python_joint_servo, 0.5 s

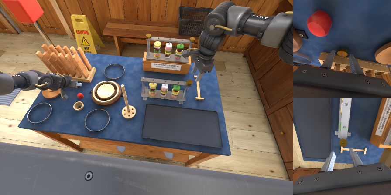R joints 91 16 -106 69 -76 7 -143, 612 -183 221, 0 0 -100, 96 29 0, 45. L joints 63 52 -114 60 -9 -3 -75, 616 539 26, 56 -1 -83, 1 100 0, 44. Torso joints 873. Base. Head 7 58. Camera 119 9 755, 53 6 -85, 12 -99 0
right.servo_j([1.597, 0.281, -1.850, 1.210, -1.326, 0.118, -2.500])
right.gripper.move(0.045)
left.servo_j([1.101, 0.902, -1.989, 1.052, -0.162, -0.055, -1.309])
left.gripper.move(0.044)
torso.move(0.873)
base.move(0.000, 0.000, 0.000)
head.move(0.122, 1.012)

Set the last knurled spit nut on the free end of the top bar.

right.servo_j([1.596, 0.280, -1.851, 1.207, -1.326, 0.119, -2.502])
left.servo_j([1.084, 0.885, -1.988, 1.029, -0.152, -0.058, -1.310])
left.gripper.move(0.016)
head.move(0.121, 1.012)
